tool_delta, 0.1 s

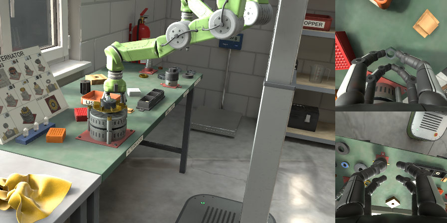R 118 372 1956, 0 100 0, -9 0 -100, 23, tips 18 -19 146, 18 20 147, -18 19 146, -18 -19 147. L -186 580 1480, -1 100 0, 98 1 22, 18, tips 18 16 146, 18 -18 146, -18 -4 146, -18 6 146. Base. Camera 614, 3 36 93, 100 -8 0

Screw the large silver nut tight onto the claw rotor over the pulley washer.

R500500500500500500501t500500500i500500500m500499500r500500500 L485500464500500483485t500482492i500525489m500525485r500476486 B500500500
